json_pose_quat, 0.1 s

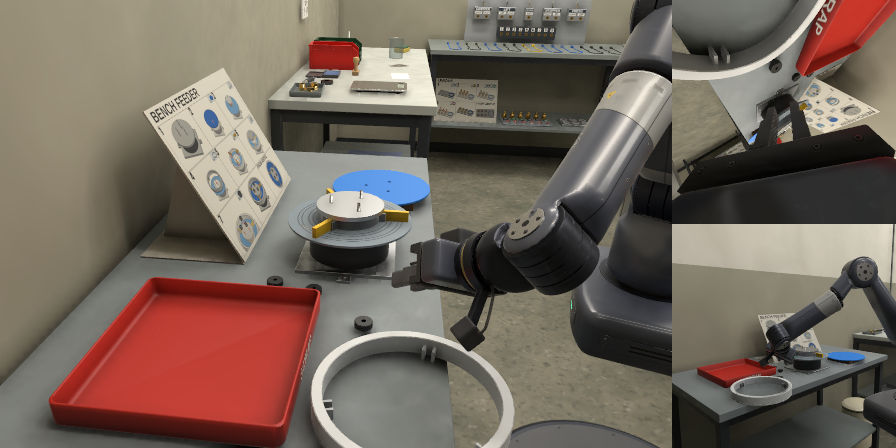R 385 392 107, 72 -40 -56, 66 65 38, 20. Camera 216 1001 479, 37 -83 -42, -91 -42 1
{"arm": {"position": [0.385, 0.392, 0.107], "rotation": [0.467, 0.416, 0.780, -0.007], "gripper": 0.020}}

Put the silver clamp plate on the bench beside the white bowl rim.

{"arm": {"position": [0.399, 0.361, 0.110], "rotation": [0.523, 0.266, 0.806, -0.080]}}
